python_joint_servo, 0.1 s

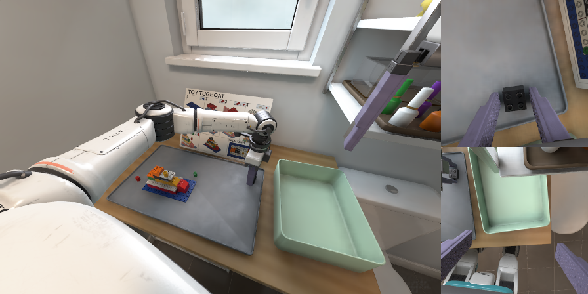R joints 136 25 -106 85 -50 98 -122, 426 -112 359, 0 0 -100, 0 -100 0, 128. L joints 83 25 -92 76 -95 83 -34, 538 134 23, 0 0 -100, 100 8 0, 45. Torso joints 373. Base. Head 31 40. Camera 143 44 512, 65 40 -64, 52 -85 0
right.servo_j([2.366, 0.432, -1.847, 1.492, -0.869, 1.719, -2.131])
right.gripper.move(0.128)
left.servo_j([1.443, 0.435, -1.613, 1.323, -1.658, 1.451, -0.599])
left.gripper.move(0.045)
torso.move(0.373)
base.move(0.000, 0.000, 0.000)
head.move(0.549, 0.699)

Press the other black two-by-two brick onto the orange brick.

left.gripper.move(0.018)
